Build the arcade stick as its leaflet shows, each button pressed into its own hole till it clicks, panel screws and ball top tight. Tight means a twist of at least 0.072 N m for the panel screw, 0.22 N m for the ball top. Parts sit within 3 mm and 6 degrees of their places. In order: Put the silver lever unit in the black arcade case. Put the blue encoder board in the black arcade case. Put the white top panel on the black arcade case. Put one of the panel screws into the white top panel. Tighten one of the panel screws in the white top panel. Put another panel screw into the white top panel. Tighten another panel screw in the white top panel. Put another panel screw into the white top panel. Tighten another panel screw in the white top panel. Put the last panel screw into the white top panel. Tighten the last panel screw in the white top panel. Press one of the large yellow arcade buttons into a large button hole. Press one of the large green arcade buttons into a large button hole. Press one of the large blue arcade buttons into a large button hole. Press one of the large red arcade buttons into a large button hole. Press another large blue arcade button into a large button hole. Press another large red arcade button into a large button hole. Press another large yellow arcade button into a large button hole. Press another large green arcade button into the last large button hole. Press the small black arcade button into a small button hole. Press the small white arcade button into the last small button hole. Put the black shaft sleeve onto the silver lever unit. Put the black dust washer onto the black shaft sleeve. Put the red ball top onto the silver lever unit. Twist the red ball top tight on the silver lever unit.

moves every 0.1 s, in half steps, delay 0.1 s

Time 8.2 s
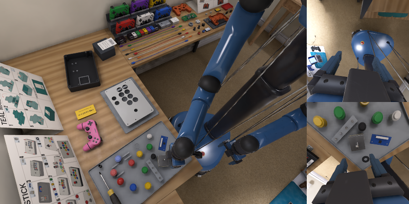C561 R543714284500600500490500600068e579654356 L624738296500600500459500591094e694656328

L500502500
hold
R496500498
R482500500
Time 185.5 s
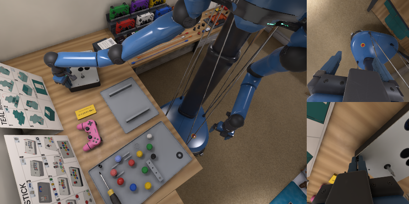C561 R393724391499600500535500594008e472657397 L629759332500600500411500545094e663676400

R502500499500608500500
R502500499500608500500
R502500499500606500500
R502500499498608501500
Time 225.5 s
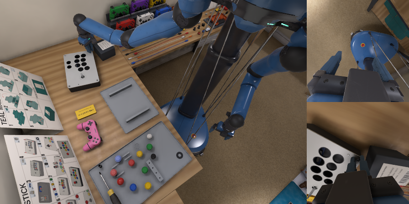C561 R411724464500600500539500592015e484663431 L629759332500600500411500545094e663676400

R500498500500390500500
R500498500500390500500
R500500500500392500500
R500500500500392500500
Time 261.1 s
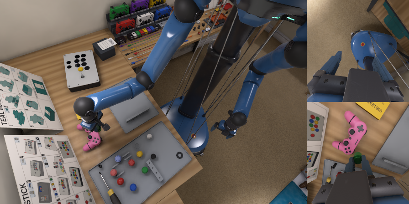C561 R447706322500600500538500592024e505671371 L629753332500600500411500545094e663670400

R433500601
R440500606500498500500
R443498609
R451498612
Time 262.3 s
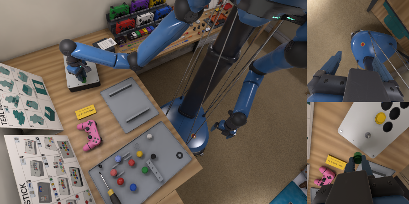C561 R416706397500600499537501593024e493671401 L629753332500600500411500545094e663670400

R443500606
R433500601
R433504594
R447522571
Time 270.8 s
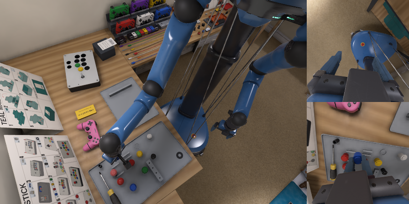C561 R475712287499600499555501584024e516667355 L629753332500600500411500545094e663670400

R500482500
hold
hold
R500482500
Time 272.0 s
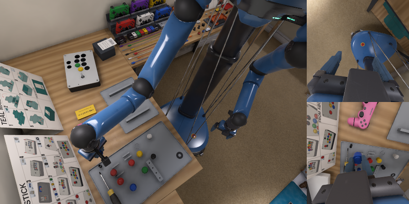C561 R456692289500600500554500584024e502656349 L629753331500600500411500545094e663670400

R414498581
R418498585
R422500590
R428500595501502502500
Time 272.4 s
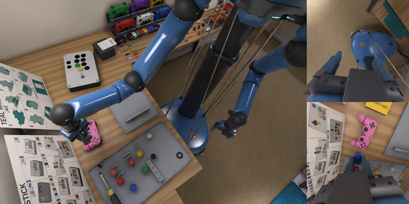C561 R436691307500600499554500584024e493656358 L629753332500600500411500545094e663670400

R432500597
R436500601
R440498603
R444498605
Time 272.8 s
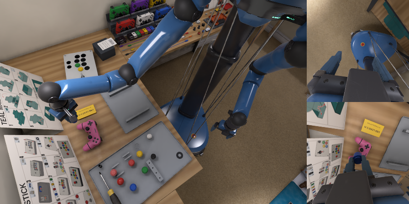C561 R421692328500600500555501583024e486656368 L629753332500600500411500545094e663670400

R449498606
R454500610
R458500611
R464500612
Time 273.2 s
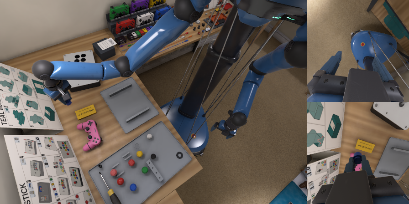C561 R409691352500600500555501583024e481656379 L629753332500600500411500545094e663670400

R469498615
R476498617
R482500618
R487500618
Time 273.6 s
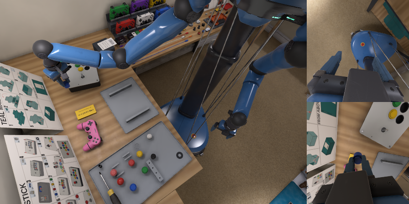C561 R402691377499600500555501583024e478656391 L629753332500600500411500545094e663670400

R492500617
R497498618
R500498618502502499500
R500500618
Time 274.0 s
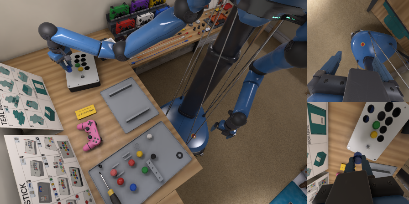C561 R400692404499600500555501583024e477657403 L629753332500600500411500545094e663670400

R496500616
R482498612
R469498600
R470498573
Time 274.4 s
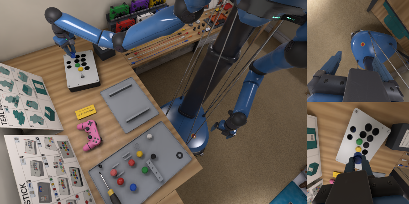C561 R398692429500600500556500583024e474653416 L629753332500600500411500545094e663670400

R479500546
R490500519
R498498504
hold
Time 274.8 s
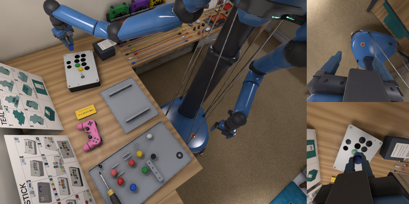C561 R393692441500600500556500583024e470645422 L629753332500600500411500545094e663670400

hold
L500500500
R499510498e500510500 L500510500e500510500
R500526500e500526500 L500526500e500526500
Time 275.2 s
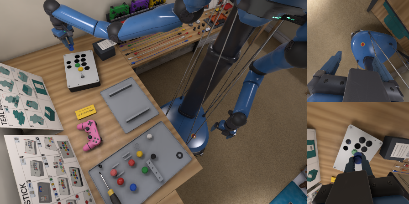C561 R393691441500600500556500583024e470645422 L629753332500600500411500545094e663670400

R500540500e501540502 L500540500e500538500
R500548500e503544500 L500548500e499544498
R500548500e503544500 L500548500e499544498
R500540500e500542500 L500542500e500542500
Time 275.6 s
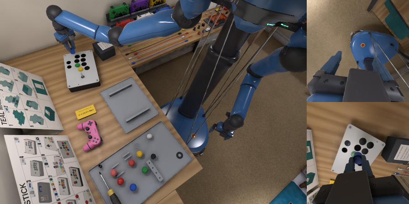C561 R393700441500600500556500583024e470653422 L629761332500600500411500545094e663678400

R500528500e500538500 L500528500e501538502
hold
hold
hold
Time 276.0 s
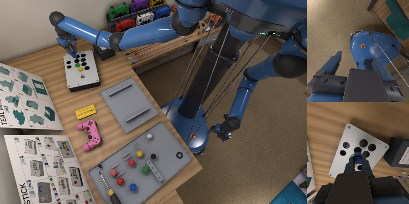C561 R393706441500600500556500583024e470660422 L629767332500600500411500545094e663685400

hold
hold
R500510500
R500522500
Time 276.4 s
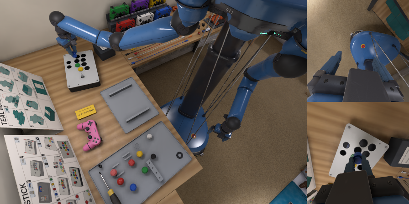C561 R393706441500600500556500583024e470660422 L629767332500600500411500545094e663685400

R500536500498502501500
R500542500
R500536500
R500526500
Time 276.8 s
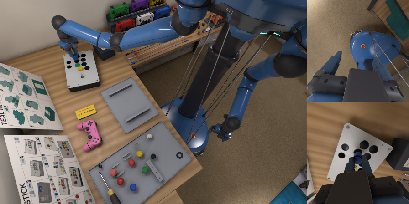C561 R393713441500600500557501582024e471661422 L629767332500600500411500545094e663685400

R500514500
hold
hold
hold
hold
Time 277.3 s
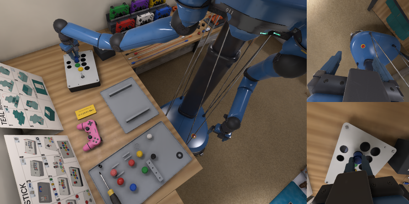C561 R393717441499600500557501582024e471661422 L629767332500600500411500545094e663685400

hold
R502500499502500499500
R502506499
R500512500
R500520500
R500526500
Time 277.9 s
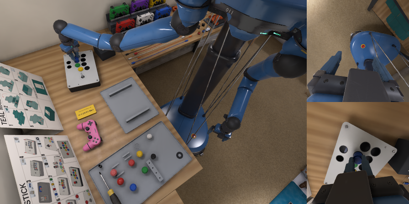C561 R393718441500600500557500582024e471661421 L629767332500600500411500545094e663685400

R500528500
R500524500
R500518500
R500520500
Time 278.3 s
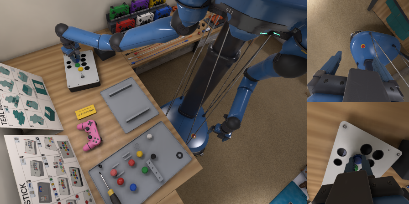C561 R393724441500600500557500582024e471661421 L629767332500600500411500545094e663685400

hold
R502518499
R502506499
R502492499
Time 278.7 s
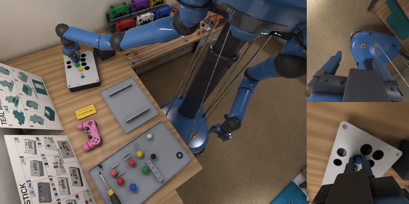C561 R393724441499600501557500582024e471660421 L629768332500600500411500545094e663685400

R502490499 L500500500
hold
hold
hold
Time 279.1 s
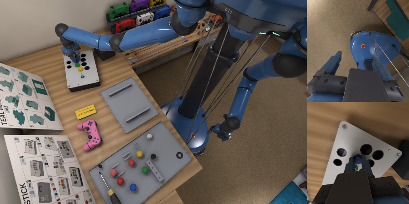C561 R393724441500600500557500582024e471662421 L628767332500600500411500545094e663685400

R500490500500498500510
R500490500500498500506
hold
hold
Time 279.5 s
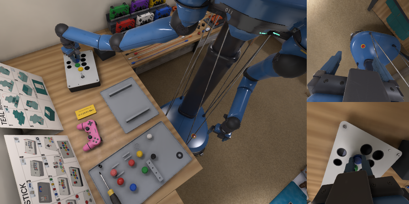C561 R393724441500600500556500583024e471661421 L629767332500600500411500545094e663685400

hold
R504498499
R503500500
R500486500
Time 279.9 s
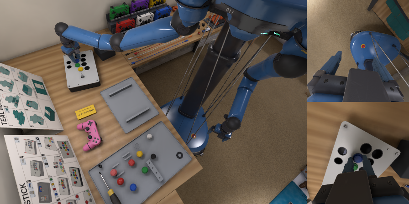C561 R393722441500600500556500583030e471661421 L629768332500600500411500545094e663685400

R503468495
R518458472
R533462443
R545476414
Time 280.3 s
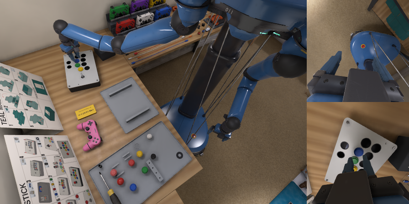C561 R396715437500600500556500583030e473664420 L629767332500600500411500545094e663685400

R549492393
R540502383
R527504380
R517502378
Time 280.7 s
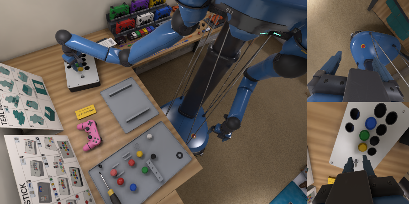C561 R405713413499600501556500583030e481676409 L629768332500600500411500545094e663685400

R510500376
R510500376
R513500379500498500500
R520500381
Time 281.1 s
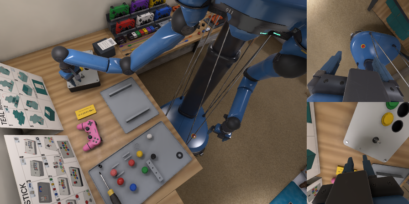C561 R408713386500600501556499583030e483678397 L629768332500600500411500545094e663685400

R526500382
R531500382
R537500382
R542498386
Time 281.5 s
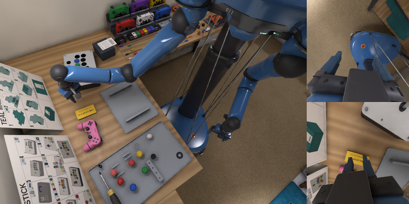C561 R414713360500600501555499583030e486678385 L629768332500600500411500545094e663685400

R548498389
R553500390
R559500393497498500500
R564500396
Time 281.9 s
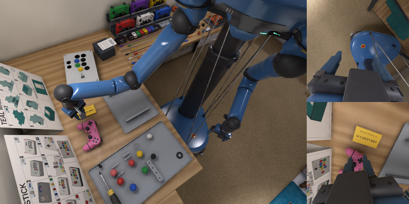C561 R425713335500600501555499583030e491678374 L629768332500600500411500545094e663685400

R569500399
R573498404
R577498406
R581500410
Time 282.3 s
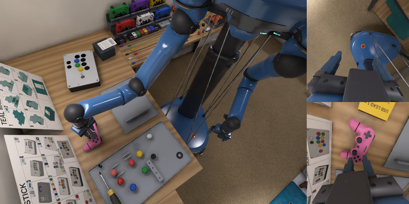C561 R440713313500600500555500584030e497678364 L629768332500600500411500545094e663685400

R587500414
R591500418
R594498423
R598498430500498500500
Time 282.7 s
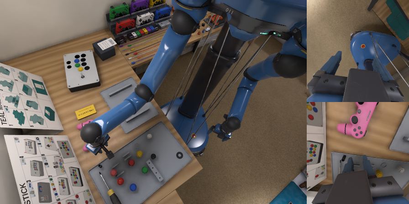C561 R460713294500600500555500584030e506678356 L629768332500600500411500545094e663685400

R602500435
R605500438
R604504449
R579528485
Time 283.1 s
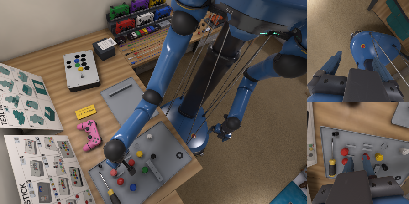C561 R483713280499600500554500584030e516678349 L629768332500600500411500545094e663685400

R552554519
R525556523
R506544510 L498498501
R498524501
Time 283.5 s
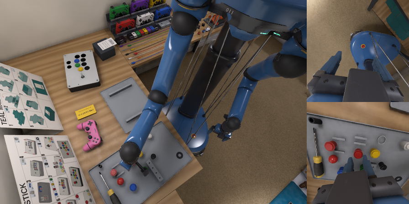C561 R493723282499600500554500584030e523683353 L629767332500600500411500545094e663685400

hold
hold
hold
hold
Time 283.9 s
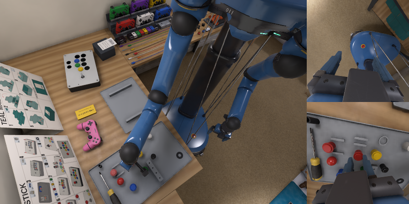C561 R493725281500600500554500584030e523683354 L629767332500600500411500545094e663685400

R500500500
R501506502
R501514502
R501520502
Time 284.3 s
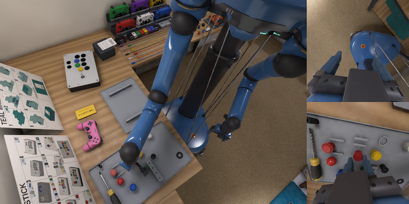C561 R493726282500600500554500584030e523684354 L629767332500600500411500545094e663685400

R501520502
R501514502
R500506500
hold
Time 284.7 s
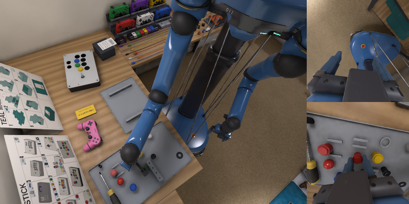C561 R493730282500600500554500584030e524684355 L629767332500600500411500545094e663685400

hold
R500500500499500498485
hold
R500500500500500500500
hold
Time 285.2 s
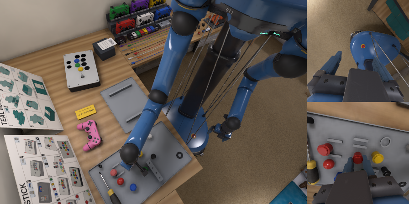C561 R493730282500600500554500584030e524684355 L629767332500600500411500545094e663685400

hold
hold
R500492500
R500480500
R499458498
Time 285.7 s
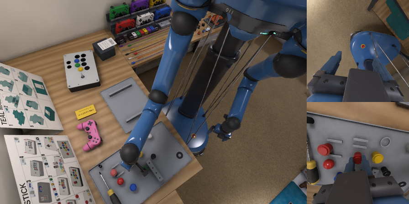C561 R493730282500600500554500584024e524684355 L629767332500600500411500545094e663685400

R498432494
R491420477
R480424451
R475438443
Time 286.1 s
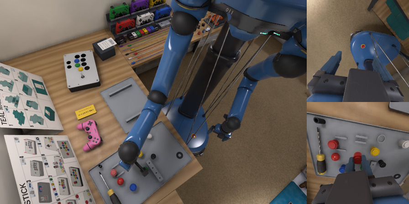C561 R492716280500600499554500584024e522681350 L629767332500600500411500545094e663685400

R481458456
R489476475
hold
hold
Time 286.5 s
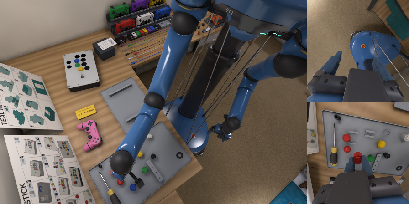C561 R488707270500600500554500584024e518671341 L629768331500600500411500545094e663685400

hold
hold
R482500507
R460500518500502500500
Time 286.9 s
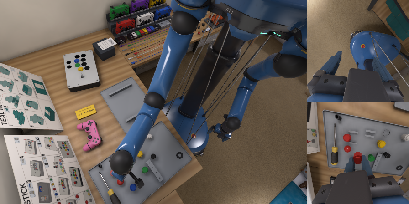C561 R488706270500600500554500584024e518671341 L629767332500600500411500545094e663685400

R430498535
R406498550500502500500
R396500559500504500500
R394500566501504502500
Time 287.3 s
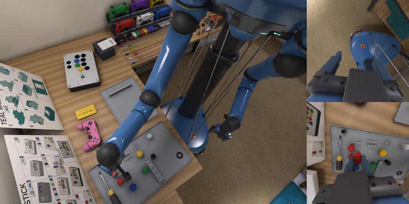C561 R474706277500600500555500583024e511671344 L629767332500600500411500545094e663685400

R399500572
R403498577500502500500
R408498583500504500500
R409500587
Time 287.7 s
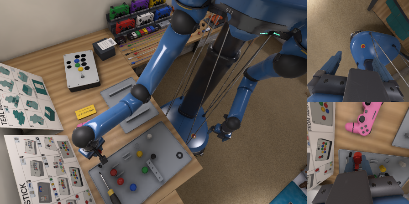C561 R451706293500600500557500582024e500671351 L629767332500600500411500545094e663685400

R414500591501502502500
R417500594
R422500597500502500500
R429498602500504500500
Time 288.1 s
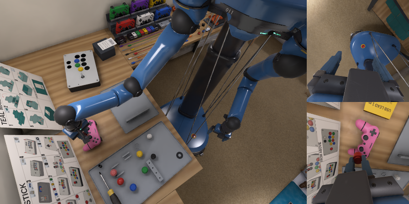C561 R432706313500600500558500581024e491671361 L629767332500600500411500545094e663685400

R434498605
R439500607501502502500
R444500610501504502500
R451500615
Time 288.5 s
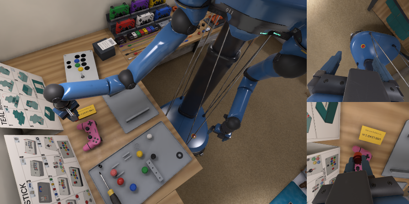C561 R416706336500600500560500580024e484671372 L629767332500600500411500545094e663685400

R455498617500502500500
R460498617500502500500
R464500619
R470500620501502502500
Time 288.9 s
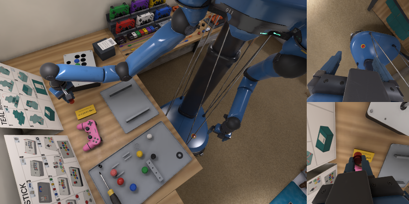C561 R406706362500600500562500579024e479671384 L629767332500600500411500545094e663685400

R477498622501504502500
R484498624
R490500624502502499500
R494500626502504499500
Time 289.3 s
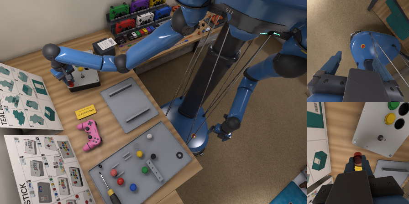C561 R401706389499600500563501578024e477671396 L629767332500600500411500545094e663685400

R499498626500504500500
R504498625500504500500
R502500624
R495500622501504502500
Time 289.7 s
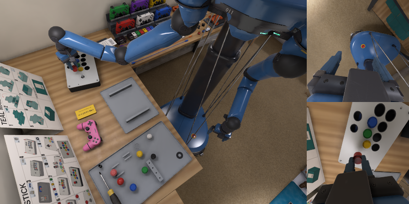C561 R400706417500600500565500576024e477671410 L629767332500600500411500545094e663685400

R477500619
R462504610500502500500
R463520583502502499500
R473540554
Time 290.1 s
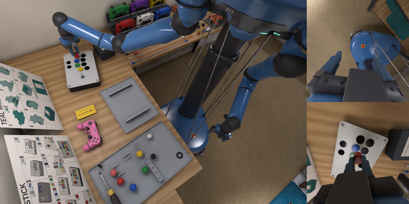C561 R396707443500600499567500574024e472662423 L629767332500600500411500545094e663685400

R485546526
R494538505
R499522498
hold
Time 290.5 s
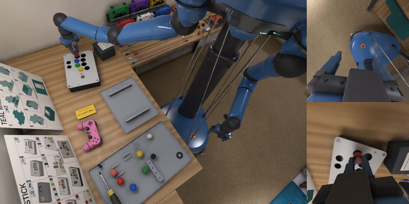C561 R392716451501600500567500574024e468654427 L629767332500600500411500545094e663685400

hold
hold
R499500498498500501500
R499502498
R500506500
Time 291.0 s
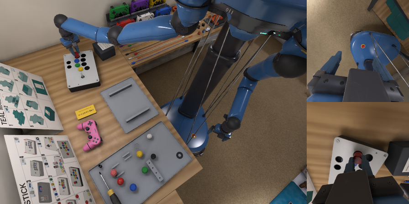C561 R392717450500600500567500574024e468655427 L629767332500600500411500545094e663685400

R500510500
R500520500
R500528500
R500528500
